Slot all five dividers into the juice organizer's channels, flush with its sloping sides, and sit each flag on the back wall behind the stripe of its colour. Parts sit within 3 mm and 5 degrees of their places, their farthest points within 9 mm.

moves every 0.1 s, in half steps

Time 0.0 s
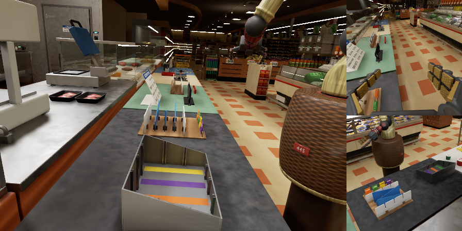C517 R597510544520549585597500477132e631388456

R504496498500500500460
R499500499499500501460
R489508498497498500460
R473518494494498500500
R457530494492496503500
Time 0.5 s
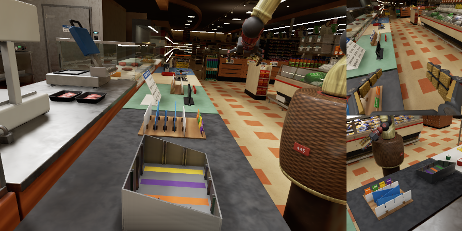C517 R592513544519552583598499478124e629389457

R442542493489494503460
R431552489486494504460
R422556489483492504460
R419558489482492505460
R419558489482492505460
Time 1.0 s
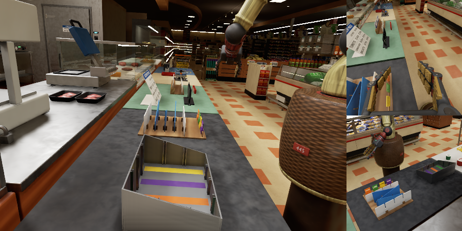C517 R572528541513563576599499483079e614395463

R419558489482492505460
R419558489482490505460
R419560489483490504460
R419560489482492502466
R417560487482492502500
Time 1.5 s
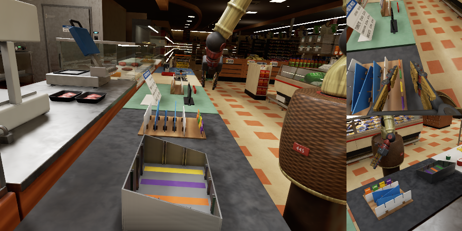C517 R549545539508575566599499489034e599405468

R419558489483492504500
R422560489483492504500
R423562490483492504500
R426564490483490504500
R436560491486492504500
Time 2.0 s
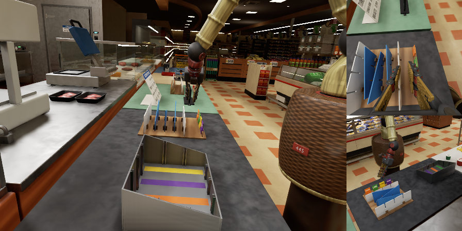C517 R528563536503584554600499496022e584417474

R449552491487494502500
R466540493492496503500
R484528497
R496514499499498501500
hold
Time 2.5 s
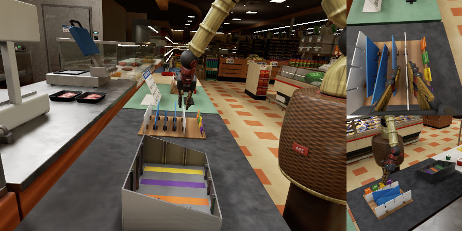C517 R521572535501587549600500499022e577426476

hold
hold
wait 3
R505494497
R505492497
hold
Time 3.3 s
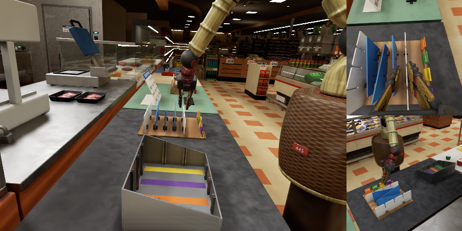C517 R521572535501587549600500499022e577426476

hold
hold
R507504498
R510516498
R511532497499502499500
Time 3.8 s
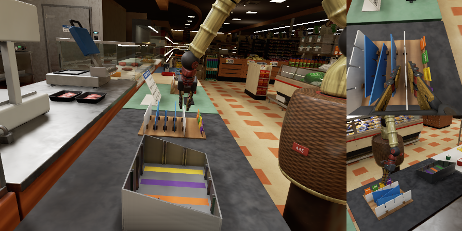C517 R522575535501587549600500499022e577427477

R511544497
R508552497
R505550497
R503538497
R504526498500500500478
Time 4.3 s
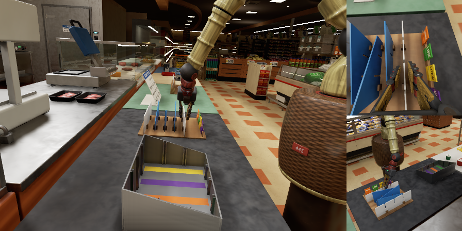C517 R523587534502587549600499498022e573436478

R504516498
R503508500
R501502499
hold
hold
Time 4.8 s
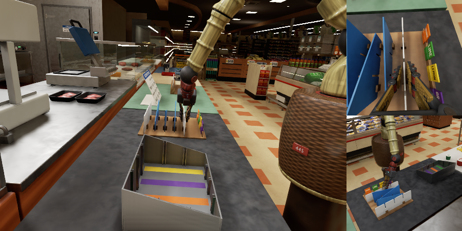C517 R523590534502587549600499498011e572439479

hold
hold
hold
R504484498
R504470498
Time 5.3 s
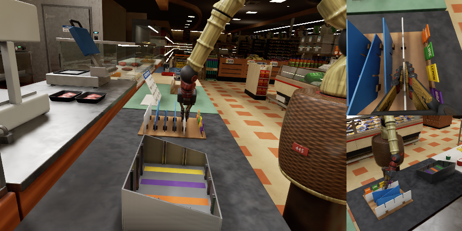C517 R523588534502587549600499498003e572438479

R503448494
R503434481
R500432449
R500442419
R499456400
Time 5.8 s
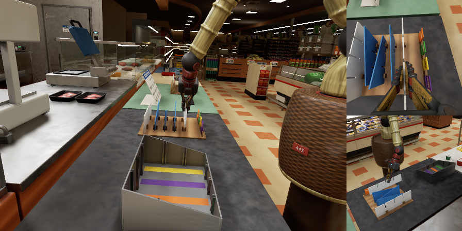C517 R523573522502587549600499498003e576426471

R497466393
R498472391
R497476393500500500500
R501480391
R498480388
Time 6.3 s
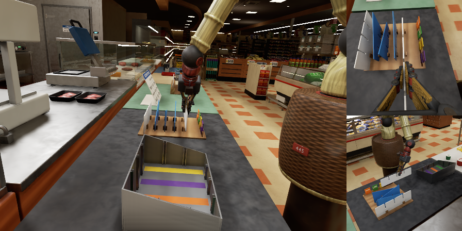C517 R522567494502587550600499498003e577419453

R498482388
R498484388
R498484388
R498484388
R498484388
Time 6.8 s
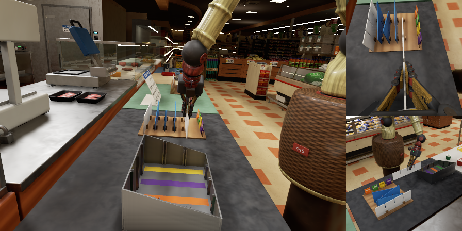C517 R521563464502587550600499498003e578416436

R498486388
R498486388
R497484390
R497484390
R498486388
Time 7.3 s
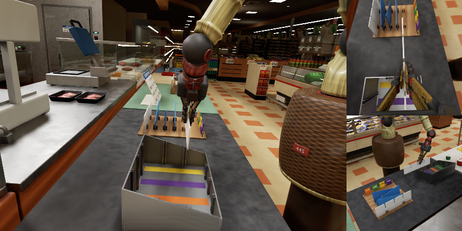C517 R520560435502587550600499498003e580416420

R498488388500502500500
R497488390
R497492390
R497494390
R497502393
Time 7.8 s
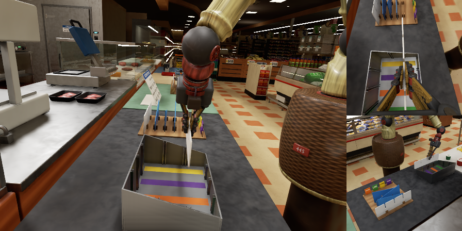C517 R519558405502586550600499497003e581419404

R499508397
R498518412
R498526434
R498530463
R499524486
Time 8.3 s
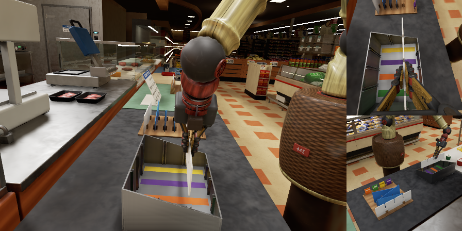C517 R518565387503586551600499497003e579428392

R501512499
hold
hold
hold
hold
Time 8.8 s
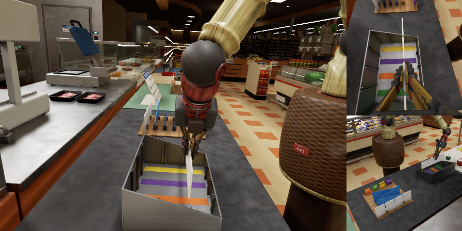C517 R518566387502587550600499497003e579430391

hold
R500496506
R499496507
hold
hold
hold
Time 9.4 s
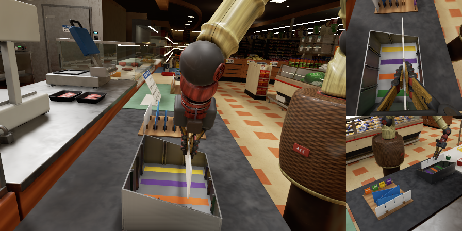C517 R518566387502587550600499497003e579430392

R504506501
R506516500499500499500
R506520500
R501518501
R503516503499500501500
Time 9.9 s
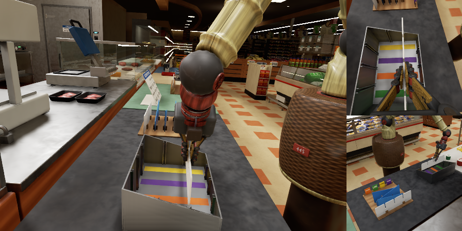C517 R518571387503587550600498497003e577432391

R503516503
R503518503
R502524504
R500532503
R500538503
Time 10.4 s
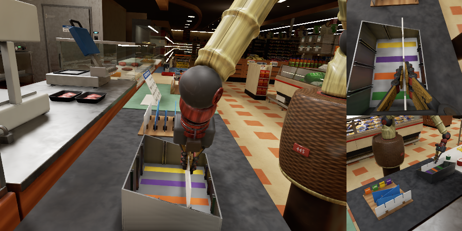C517 R518578387503587549600499497003e575437390

R501542501
R503542503
R501536501
R500526503
R502518504
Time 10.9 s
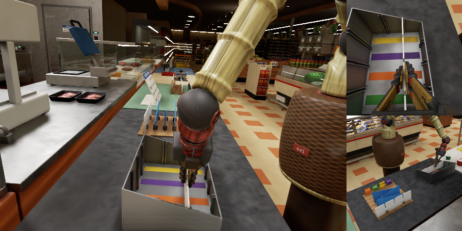C517 R518589387502587549600499497003e573445388

R503512503
R501504501
hold
hold
R500500503500500500516
hold
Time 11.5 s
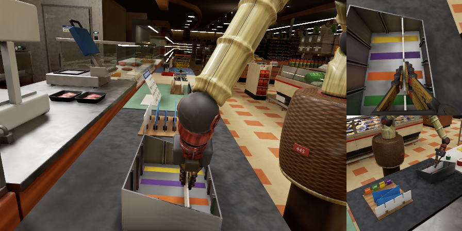C517 R518590387502587549600499497003e572447388

hold
hold
R503500503
hold
hold
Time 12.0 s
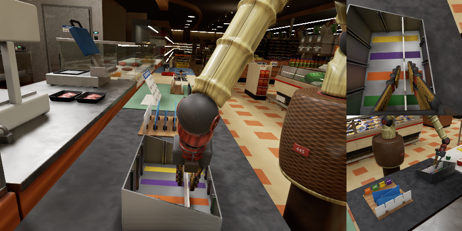C517 R518590387502587550600499497022e572447388

hold
R502490504
R502480504
R500460503
R500440503
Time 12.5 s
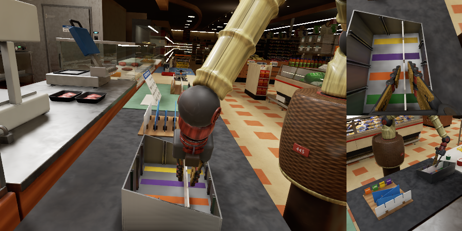C517 R518585387502587549600499497022e573444388

R498424517
R491414540
R482420565
R476438586
R473458599
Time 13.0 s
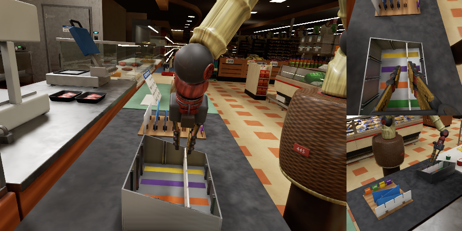C517 R514567401502587549600499497022e576429398

R469472604503500500500
R470480605
R472486606503500500500
R470488608503500500500
R469492606
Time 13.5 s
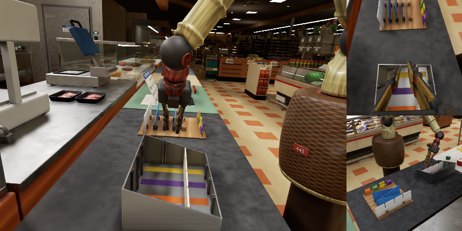C517 R505563429503587550600498497022e572425414

R469494606503500500500
R469498606
R470498605503498503500
R473500605
R473500605504500501500
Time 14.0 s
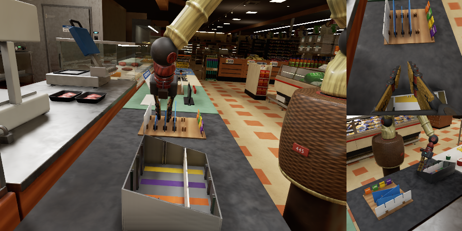C517 R497563457503586551600499497022e568426429

R470500605
R469498604
R472498603
R472498603
R472498603503498503500
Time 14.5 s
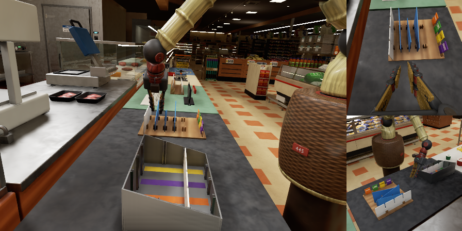C517 R488564485503586552600498497022e563432444

R472498603504498501500
R473500602
R470500602
R472502603
R472504603503500503500
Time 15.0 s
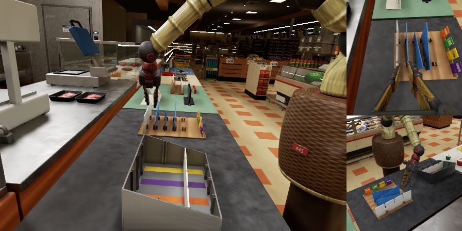C517 R479566513503585552600498497022e560440459

R473508599
R475510591504498501500
R479514578
R485516556
R492516530
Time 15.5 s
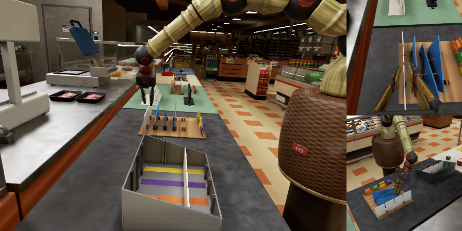C517 R473570534503584554600498498022e557453471

R498510511
R501502501
hold
hold
hold
hold
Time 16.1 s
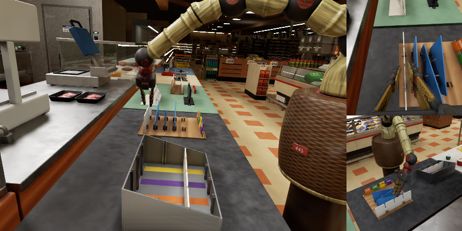C517 R473572535502584554600499498022e556455472

R504496496
R505496494
hold
hold
hold
R504506498
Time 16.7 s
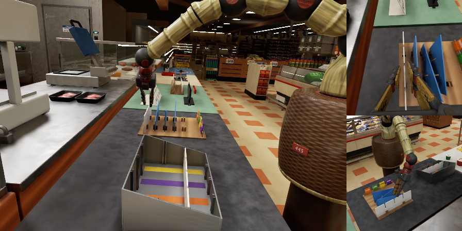C517 R473572534502584554600499498022e556455472

R504518498
R505536497
R503544497
R503542497
R504530498501500501478
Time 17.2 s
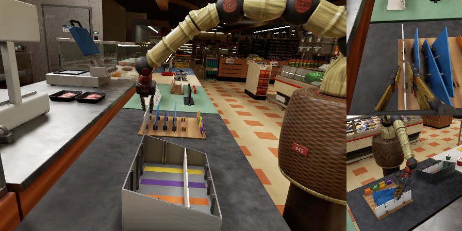C517 R473582534503584554600498498022e555462472

R503516500
R504510498
R504502498
hold
hold
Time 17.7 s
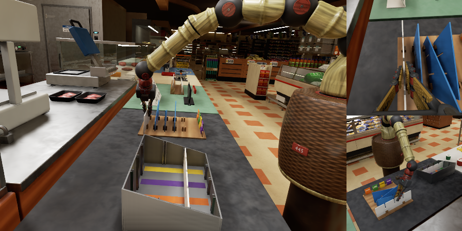C517 R473585534502584555600499498004e554465472

hold
hold
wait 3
R504494498
hold
hold
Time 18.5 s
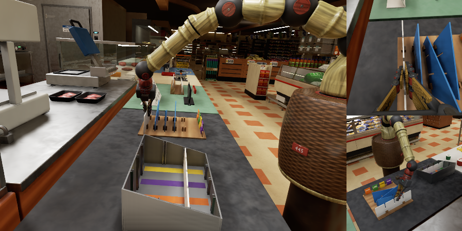C517 R473585534502584554600499498003e554464472

R503482500
R503466497
R502446486
R501436466
R498438434
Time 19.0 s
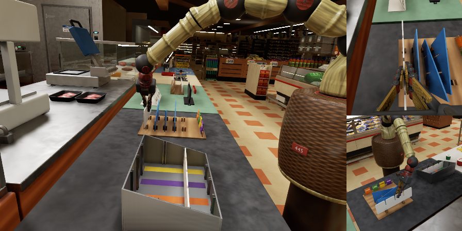C517 R473576531502584554600499498003e555457470

R495448407
R494458390
R495462388
R498464388
R500464390
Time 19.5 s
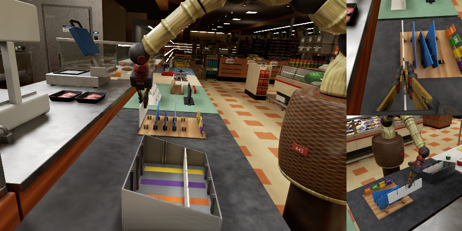C517 R471566504502584555600499498003e556446455

R502466387
R505468386
R508468386
R512468387
R515468387
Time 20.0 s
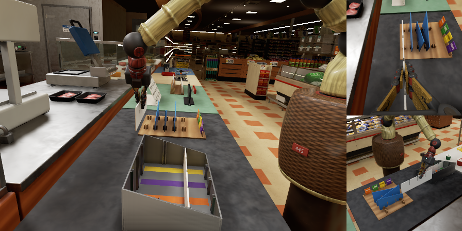C517 R472558474502584555600499498003e558438438

R518468387
R522470388
R525470388
R530470389
R532472389499502499500
